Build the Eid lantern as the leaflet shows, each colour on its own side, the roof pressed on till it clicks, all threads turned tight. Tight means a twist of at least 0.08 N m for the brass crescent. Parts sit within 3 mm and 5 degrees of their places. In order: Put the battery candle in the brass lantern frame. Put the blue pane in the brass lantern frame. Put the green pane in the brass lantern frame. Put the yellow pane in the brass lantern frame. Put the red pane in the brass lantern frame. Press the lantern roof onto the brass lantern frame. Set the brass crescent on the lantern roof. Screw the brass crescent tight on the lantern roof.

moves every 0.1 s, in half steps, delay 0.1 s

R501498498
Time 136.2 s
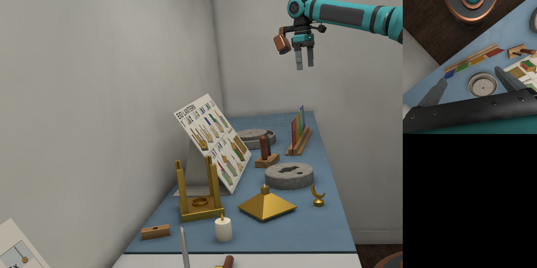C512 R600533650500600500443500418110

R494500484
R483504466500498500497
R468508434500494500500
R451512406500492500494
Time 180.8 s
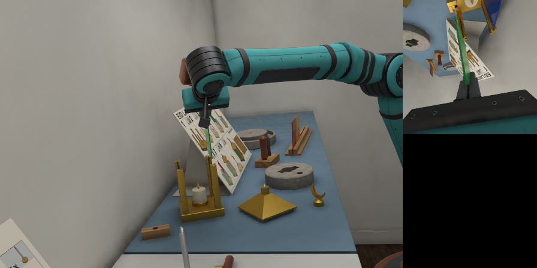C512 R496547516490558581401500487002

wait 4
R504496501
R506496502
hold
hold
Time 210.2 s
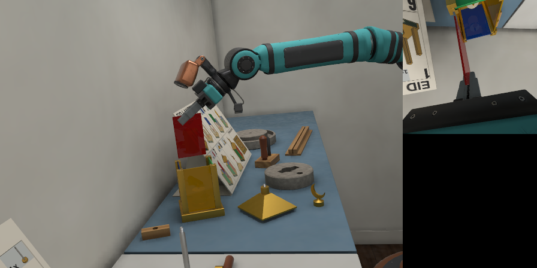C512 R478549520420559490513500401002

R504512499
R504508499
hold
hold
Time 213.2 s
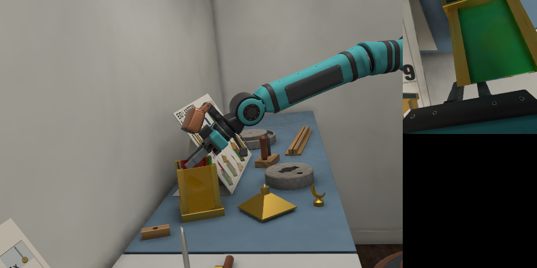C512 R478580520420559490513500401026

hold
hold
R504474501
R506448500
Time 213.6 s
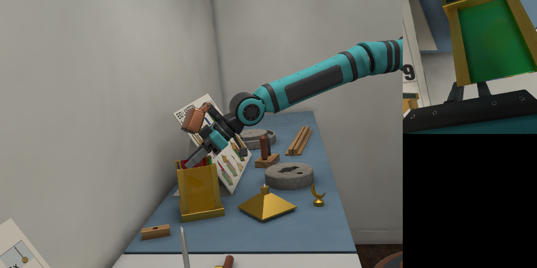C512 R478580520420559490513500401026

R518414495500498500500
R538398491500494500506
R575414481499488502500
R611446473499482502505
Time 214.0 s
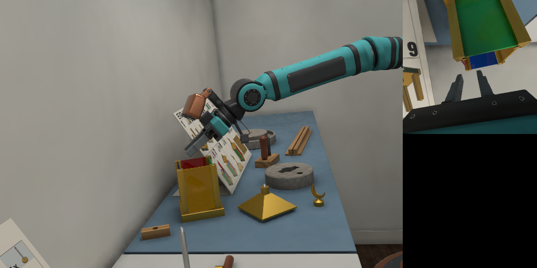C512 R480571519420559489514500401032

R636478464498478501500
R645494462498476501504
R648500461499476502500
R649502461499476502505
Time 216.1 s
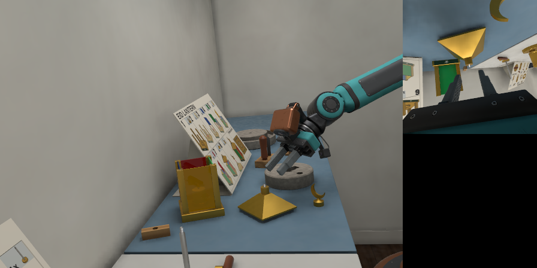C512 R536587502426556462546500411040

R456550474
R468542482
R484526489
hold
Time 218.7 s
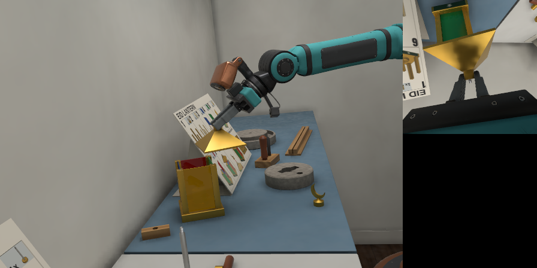C512 R499552507419557484519499402021

R437524515
R467518505
R487510502499502502500
hold
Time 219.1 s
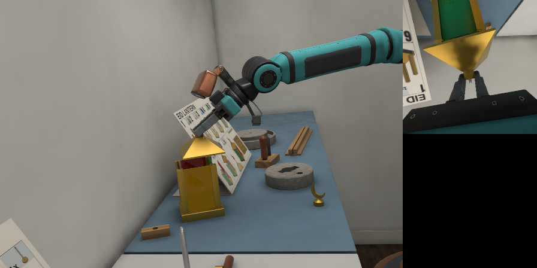C512 R488556510418556491511500401021

hold
hold
hold
R488504498
R473510498
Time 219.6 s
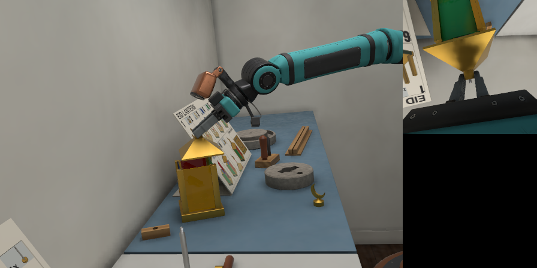C512 R488556510418556491511500401021

R470520497
R476526497
R490522499
R498518499
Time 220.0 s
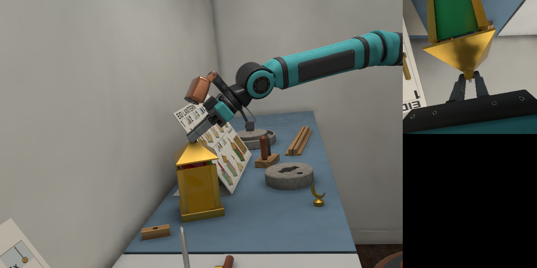C512 R483559509418556491511500401021

R502512501
hold
hold
hold
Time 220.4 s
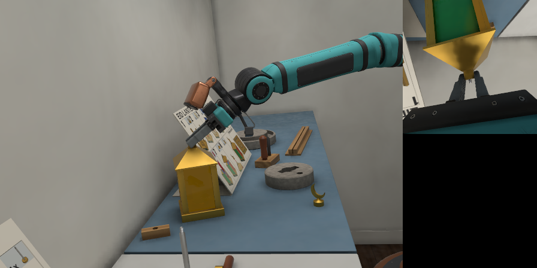C512 R483562509418556491511500401021

R502502501
R502508501
R502512501
R502516501
R502518501
hold
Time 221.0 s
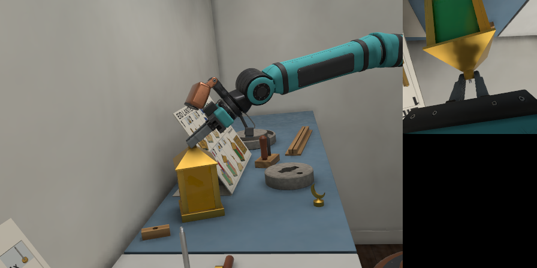C512 R483562509417555491511500401021

R502518501
hold
R502510501
R502502501
R502498501
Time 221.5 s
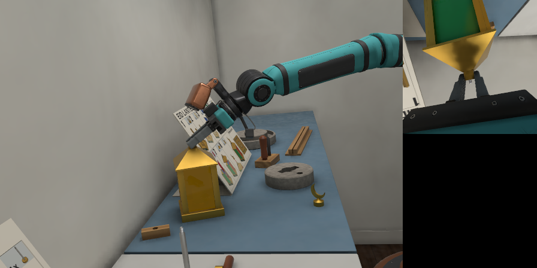C512 R483563509417554491511500401021

R502494501
hold
hold
hold
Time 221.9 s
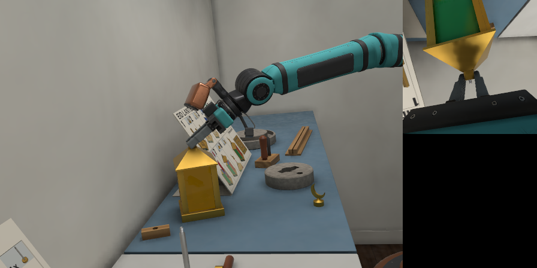C512 R483563509418556491511500401021

R502494501500500500523
hold
hold
hold
hold
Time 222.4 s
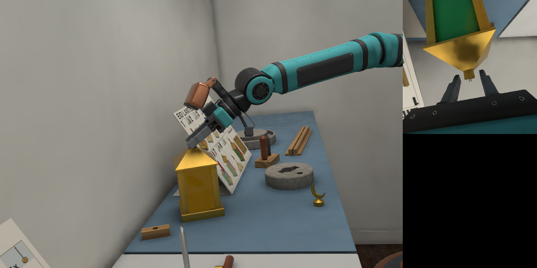C512 R483562509418556491511500401044

hold
R510472501
R521448500
R549424498500504500500
R579420493500508500500
R611442483501516498500
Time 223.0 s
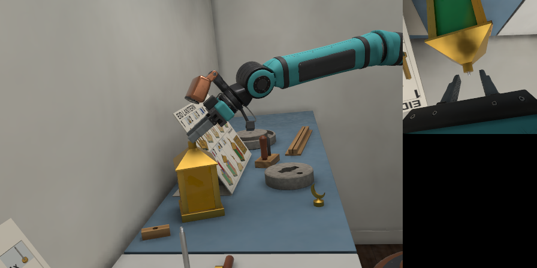C512 R485557509418556492510500401044

R633472475501520498503
R645500470499524498500
R649512470499524498500
R651514470499524496500
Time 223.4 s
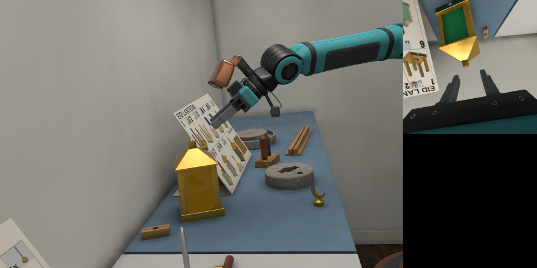C512 R503551506418557499501500400047

R651514470499524496500
R651516470499524496500
R653516469499524496500
R653516469499524496500
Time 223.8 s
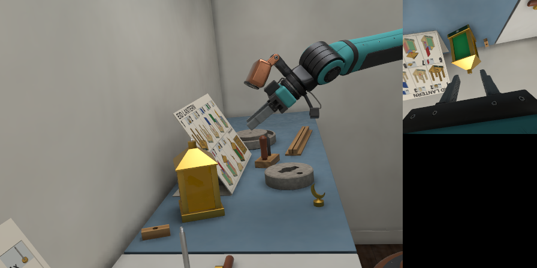C512 R524553502419558508489499401047

R653516469499524496503
R653520469499524496500
R651528470499524496500
R642546472499524496500
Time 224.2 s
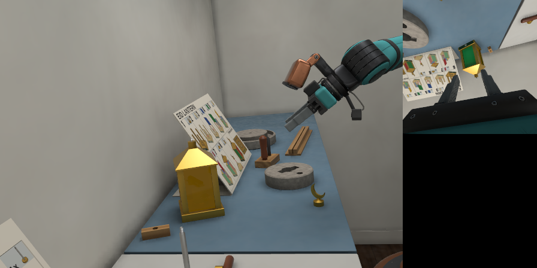C512 R550556496422559520475499403050

R626572475502522494500
R595602483502518494500
R561624491501514496500
R525632499
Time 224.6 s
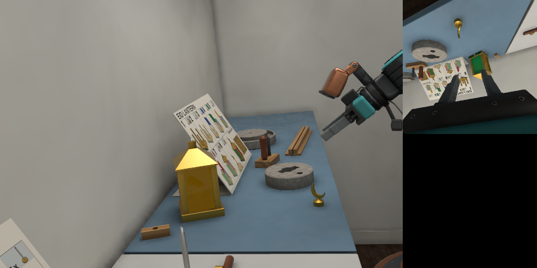C512 R571565493426560529464499407050

R503624503
R492600506
R492574506
R495542503
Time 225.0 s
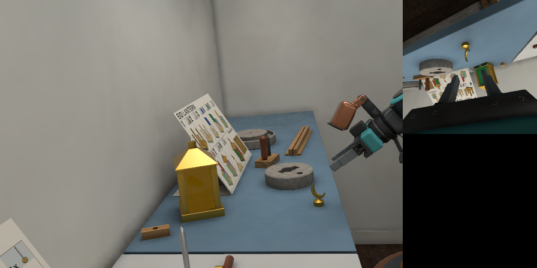C512 R573583493427561532460500408050

R500520500
hold
hold
hold
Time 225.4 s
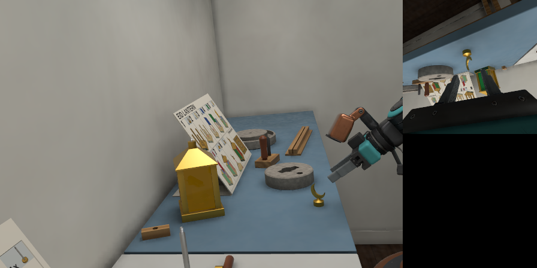C512 R572591493427561532460500408050

R502498501
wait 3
R500498500
hold
hold
R502498499
hold
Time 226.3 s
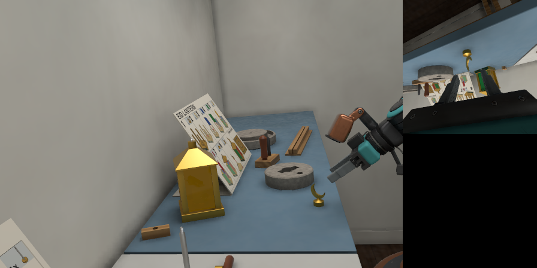C512 R572591493428561532460500408050

hold
R495512503500500500497
R486528506500500500494
R473552513
R464568516
R463572518
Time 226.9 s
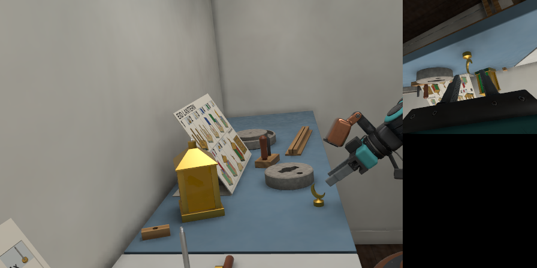C512 R570594494428561532460500408044

R466568517
R473554513
R483540509
R490524505500500500500
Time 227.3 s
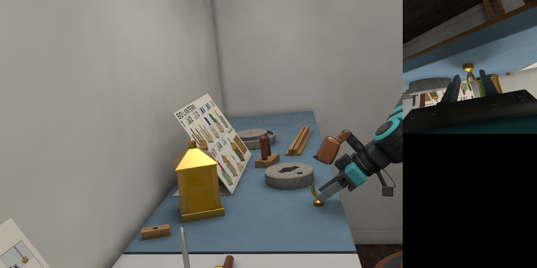C512 R564606497428561532460500408044

hold
hold
R502498501500500500460
R502496501500500500460
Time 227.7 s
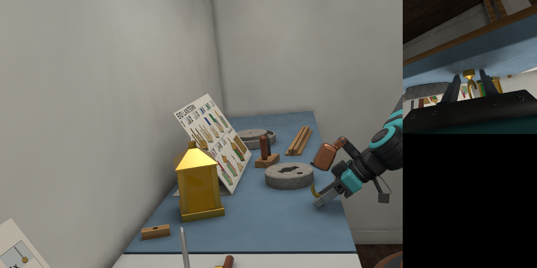C512 R563609497428561532460500408044

R502496501500500500464
hold
R502498499
hold
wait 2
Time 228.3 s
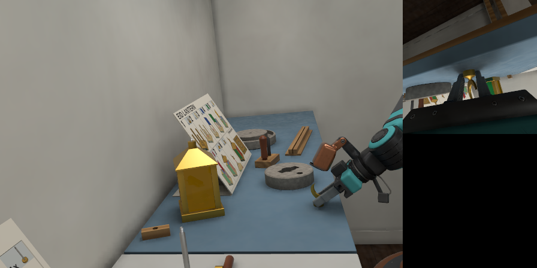C512 R562609497428562532460500408026

R502472501
R504444499
R512402495500496500500
R519374491500492500500
R529358486500488500500
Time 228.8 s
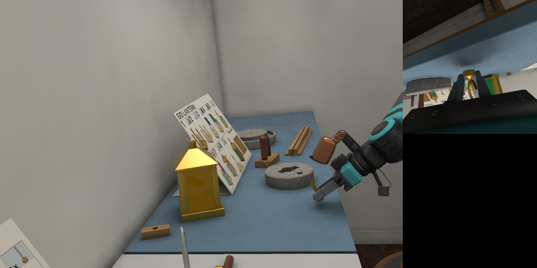C512 R563603497428562531460500408026

R534350483499484502500
R535348481499482502500
R526346483499480502500
R499352489500478500500
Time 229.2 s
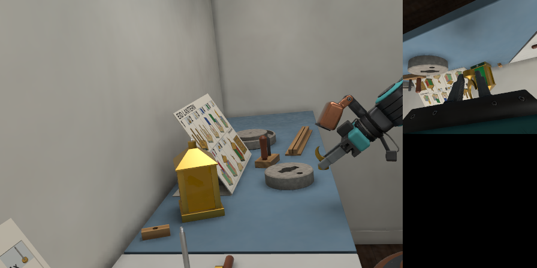C512 R567583495426562527466500406026

R466362496500474500500
R423390506500474500500
R389420515499474502500
R366450522499476502500
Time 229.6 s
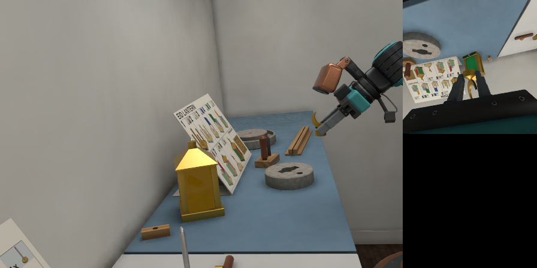C512 R566560494424562517478500402026

R356470528501476504500
R351484530501478504500
R350488532501478504500
R350490532499480502500
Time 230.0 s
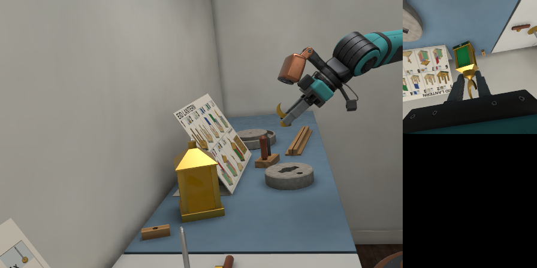C512 R542552497422562506493500400026

R350490532499480502500
R350492532499480502500
R350492532499478502500
R350492532499478502500
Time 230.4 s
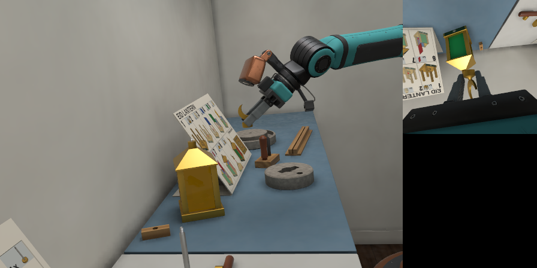C512 R518551502422562497504500400026

R354492534499480502500
R366496531499482502500
R383504528499484502500
R417518519499488502500
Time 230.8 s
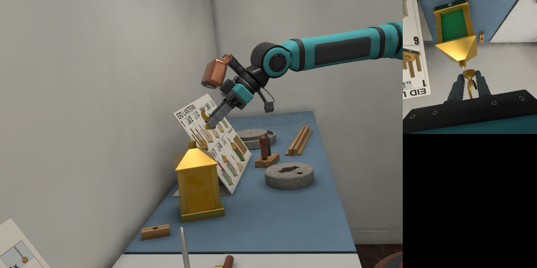C512 R498550506423562488515500401026

R452528513
R482524505
hold
hold
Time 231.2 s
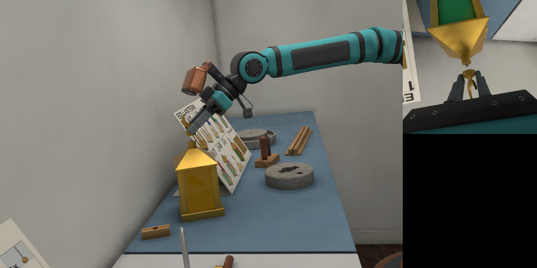C512 R484554509423562483521500402026

hold
hold
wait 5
R504500501
R504504501
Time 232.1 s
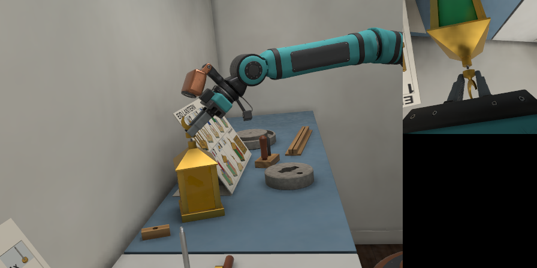C512 R484555509423562483521500402026

R504506501
R504506501
hold
hold
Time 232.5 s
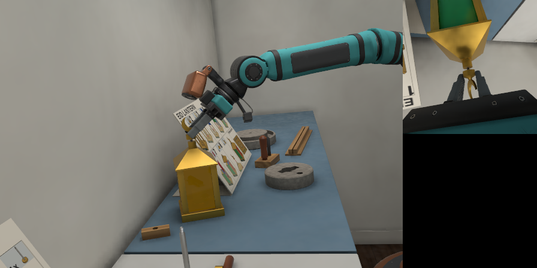C512 R484556509423562483521500402026

hold
hold
R504498499500500500524
hold
hold
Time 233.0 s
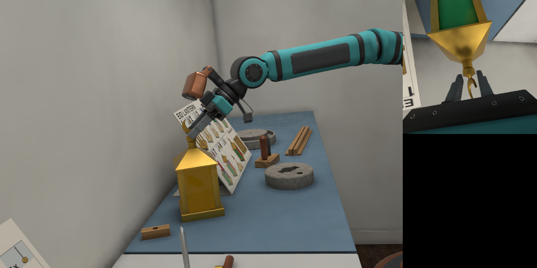C512 R484557509423562483521500402043

hold
R502496501
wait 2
R504500501503498489500
R504502501506498475500
R502504501510498461500
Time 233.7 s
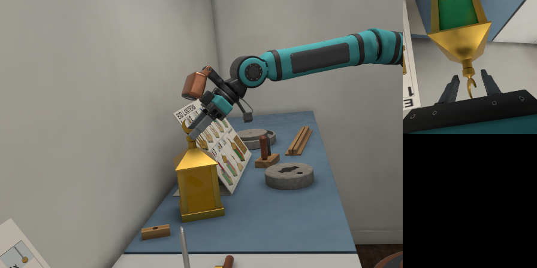C512 R484557509425564484521500402050

R502502501511500455500
R504502501510500453500
R506502500511500451500
R508502500511500451500
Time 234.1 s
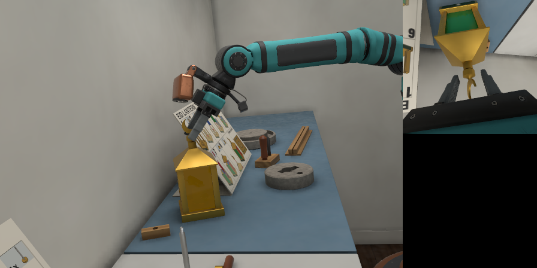C512 R484558509442580487522500402050

R508500500511498449500
R508500502511498449500
R508500502511498449500
R508500502511500451500
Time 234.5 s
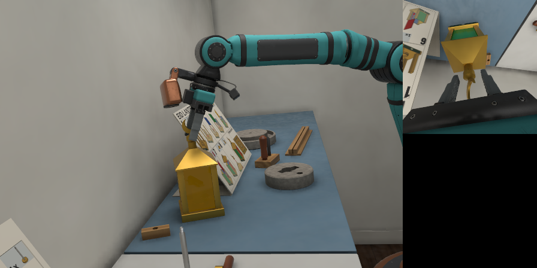C512 R484558509462592491522500403050

R508498500511500451500
R506496500511500455500
R506496502510500459500
R506498502506500473500
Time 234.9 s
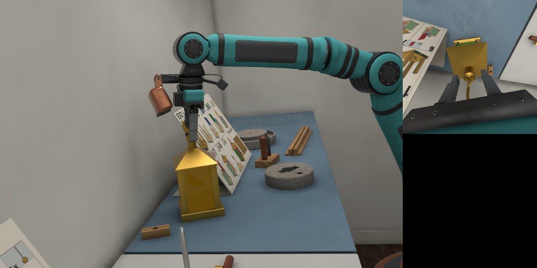C512 R485559509490600498523500403050

R506500502503500484500
hold
hold
R502500501
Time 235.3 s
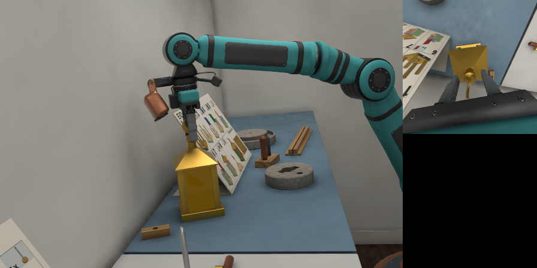C512 R486559510500600500523500403050

R502500501500500500460
R502498501500500500460
R502498501500500500465
hold
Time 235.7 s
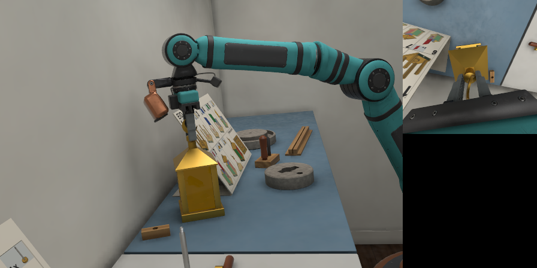C512 R485559510500600500523500403026

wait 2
R502496499500540500500
R504496499500582500500
R504496499500618500500
R504496499500626500500
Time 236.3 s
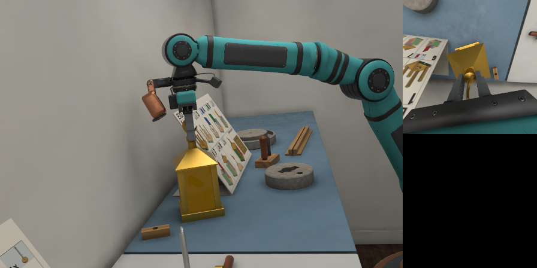C512 R485559510500600500499500400026

R504496499500606500500
R504496499500580500500
R504496499500560500500
R504496499500550500500
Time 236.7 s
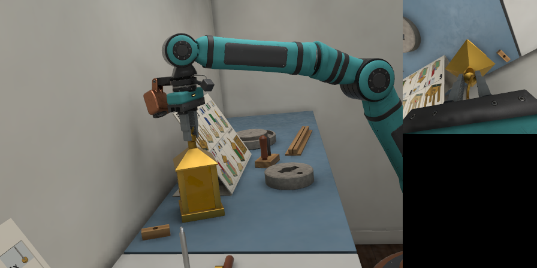C512 R485559509500600500446500416026

R504496499500546500500
R504496499500550500500
R504496499500572500500
R504496499500598500500
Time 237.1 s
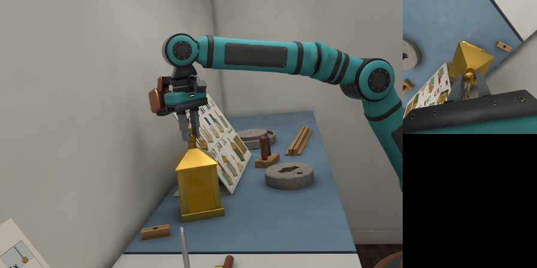C512 R485559509500600500425500434026

R504496501500620500500
R504496501500626500500
R504496501500606500500
R504496499500580500500
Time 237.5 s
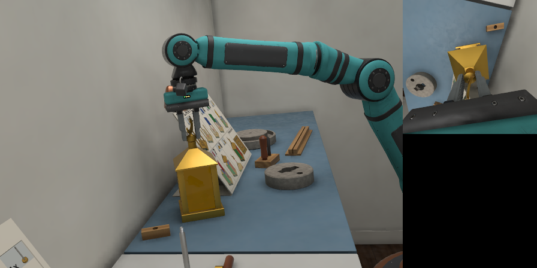C512 R485559509500600500401500490026

R504496499500560500500
R504496499500550500500
R504496499500546500500
R504496499500550500500
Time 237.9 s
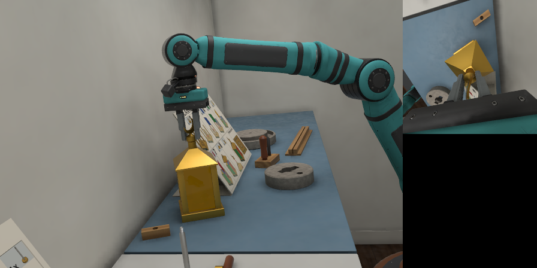C512 R485559509500600500403500525026

R504496499500572500500
R504496499500598500500
R506496500500620500500
R506496500500622500500
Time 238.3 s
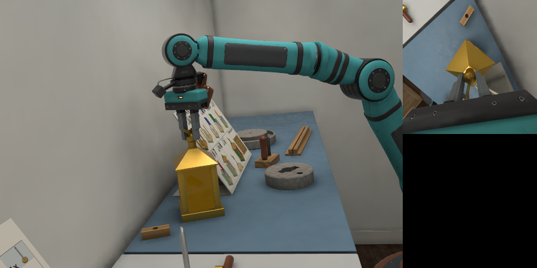C512 R485559509500600500416500555026

R506496500500592500500
hold
hold
hold
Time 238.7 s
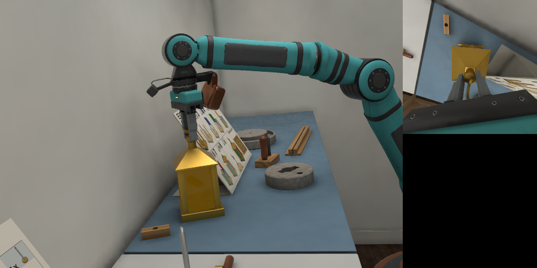C512 R485559510500600500458500591026

hold
hold
R504496501500500500500
hold
hold
hold
R504496501500500500500
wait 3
